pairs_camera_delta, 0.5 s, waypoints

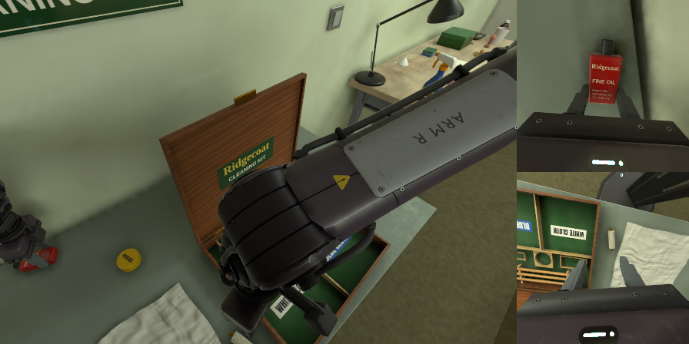R 2 225 408, 1 70 71, -54 60 -59, 55. L -607 235 694, 0 70 72, -34 -68 65, 45. Base. Head 0 46. Camera 689, 0 -70 -72

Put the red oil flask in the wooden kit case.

L: position x=+1 y=-13 z=-12 rotation rx=-0.1 ry=+0.2 rz=+0.1 grip=-8 | base forward=+0 left=+0 turn_left=+0.0 | head pan=-0.1 tilt=+0.0
